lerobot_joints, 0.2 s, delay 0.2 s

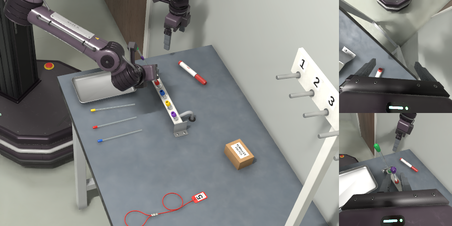R joints 96 37 -121 52 -29 70 -158, 646 -191 124, -3 83 -56, 89 28 37, 26. L joints 42 -15 -1 68 -27 -114 36, 610 68 64, 0 0 -100, 0 100 0, 110. Torso joints 663. Camera 1219 -1392 1409, -25 62 -74, 88 46 9
{"right_j1.pos": 95.9, "right_j2.pos": 36.8, "right_j3.pos": -120.6, "right_j4.pos": 52.2, "right_j5.pos": -29.2, "right_j6.pos": 70.1, "right_j7.pos": -157.7, "right_grip.pos": 24, "left_j1.pos": 42.1, "left_j2.pos": -15.0, "left_j3.pos": -1.1, "left_j4.pos": 68.2, "left_j5.pos": -26.9, "left_j6.pos": -113.5, "left_j7.pos": 36.0, "left_grip.pos": 100, "t1.pos": 662.5}

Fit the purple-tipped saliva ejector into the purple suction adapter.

{"right_j1.pos": 95.7, "right_j2.pos": 36.7, "right_j3.pos": -120.5, "right_j4.pos": 52.1, "right_j5.pos": -29.1, "right_j6.pos": 70.0, "right_j7.pos": -157.6, "right_grip.pos": 0, "left_j1.pos": 42.1, "left_j2.pos": -15.1, "left_j3.pos": -1.1, "left_j4.pos": 68.2, "left_j5.pos": -26.9, "left_j6.pos": -113.5, "left_j7.pos": 36.0, "left_grip.pos": 100, "t1.pos": 662.5}
